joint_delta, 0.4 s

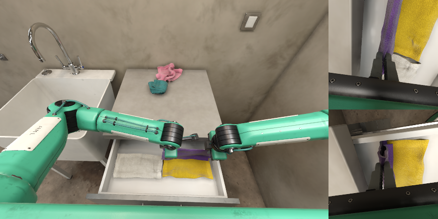R joints 84 50 -119 132 -130 69 2, 421 -206 850, 23 0 -97, -97 0 -23, 5. L joints 67 17 -98 116 51 -90 11, 426 -22 851, 23 0 -97, -97 1 -23, 5. Torso joints 673. Base. Camera 133 0 1462, 66 1 -75, 2 -100 0

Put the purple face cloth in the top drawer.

R484499483518459504531499 L486495485516477493524501 T499 B500500500
